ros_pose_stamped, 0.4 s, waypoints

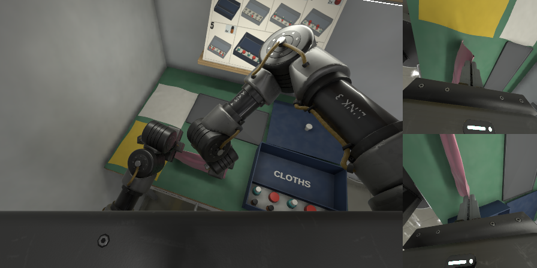R 372 -69 134, 29 -11 -95, 90 -32 31, 2. L 430 94 134, 29 -10 -95, 90 -32 31, 2. Base. Head 0 60. Camera 116 0 783, 50 0 -87, 0 -100 0
right_pose: {position: {x: 0.3717, y: -0.0692, z: 0.1339}, orientation: {x: 0.807, y: 0.570, z: 0.088, w: 0.128}}
right_gripper: {position: 0.0020}
left_pose: {position: {x: 0.4296, y: 0.0942, z: 0.1336}, orientation: {x: 0.808, y: 0.568, z: 0.090, w: 0.126}}
left_gripper: {position: 0.0020}
base: {forward: 0.0000, left: 0.0000, turn_left: 0.000}
head: {pan: 0.001, tilt: 1.046}

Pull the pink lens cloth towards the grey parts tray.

right_pose: {position: {x: 0.3696, y: -0.0686, z: 0.1341}, orientation: {x: 0.807, y: 0.570, z: 0.086, w: 0.129}}
right_gripper: {position: 0.0000}
left_pose: {position: {x: 0.4278, y: 0.0951, z: 0.1344}, orientation: {x: 0.808, y: 0.568, z: 0.092, w: 0.129}}
left_gripper: {position: 0.0000}
base: {forward: 0.0002, left: 0.0000, turn_left: 0.000}
head: {pan: 0.003, tilt: 1.046}
